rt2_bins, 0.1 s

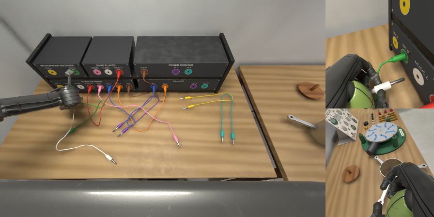R 363 -564 285, 73 -15 -67, -34 -92 -17, 14, tips 17 27 106, 17 68 108, 6 44 74, -10 40 66, -22 39 59. L 506 450 54, 50 -3 -87, 1 -100 4, 1, tips 19 -34 107, 19 -55 109, 7 -45 62, -10 -44 55, -23 -42 50. Base. Head 0 58. Camera 90 0 641, 53 0 -85, 0 -100 0

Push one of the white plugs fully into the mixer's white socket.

0 128 128 128 128 128 128 217 128 128 128 128 128 128 128 128 128 128 128 128 128 128 128 130 127 128 128 130 128 254 128 128 128 128 128 128 128 128 128 128 128 128 128 128 128 128 128 128 128 128
